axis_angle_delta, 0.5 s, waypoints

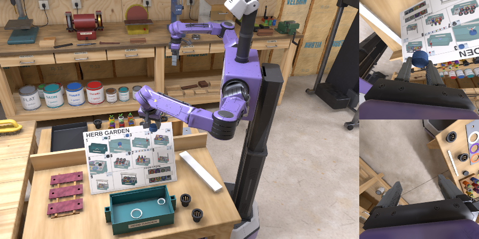R 430 -384 312, 0 0 -100, 0 100 0, 94. L 424 320 313, -6 -37 -93, 99 -16 0, 38. Base. Camera 187 1414 1152, 9 -81 -59, -99 -14 4

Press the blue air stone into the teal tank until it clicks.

right position: 0.0 0.0 0.0
left position: 1.9 17.6 -11.2; rotation: 0.02 0.02 1.00 21.2; gripper: 2.8
base: 0.0 0.0 0.0
